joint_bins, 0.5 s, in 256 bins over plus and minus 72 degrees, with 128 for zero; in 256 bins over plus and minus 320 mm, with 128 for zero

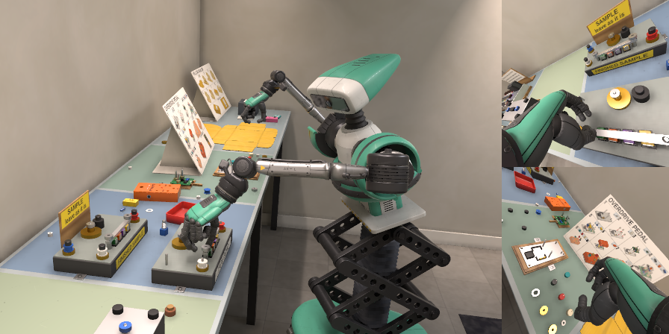R joints 145 121 -84 117 98 -95 -11, 339 -507 161, -1 0 -100, 99 16 -1, 16, tips 17 25 107, 17 68 108, 6 43 74, -10 40 66, -22 39 60. L joints -35 118 53 91 83 -56 41, 653 369 83, 0 0 -100, -98 -18 1, 24, tips 17 -26 125, 24 -65 125, 6 -64 125, -9 -41 66, -21 -39 59. Torso joints 114. Base. Camera 778 1454 663, -21 -92 -33, -98 20 5

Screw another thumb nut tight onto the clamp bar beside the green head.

128 128 128 128 128 128 128 42 128 128 128 128 128 128 128 128 128 128 128 128 128 128 128 130 124 127 132 126 127 129 56 128 128 128 128 128 128 128 128 128 128 128 128 128 128 128 128 128 128 128
